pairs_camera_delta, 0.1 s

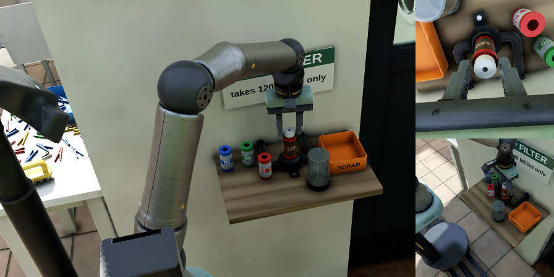R 212 -22 1295, 12 76 63, -99 10 7, 37. Camera 952, -13 -76 -63

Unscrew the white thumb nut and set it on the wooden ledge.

position x=-1 y=+0 z=+0 rotation rx=+3.4 ry=+20.7 rz=+17.1
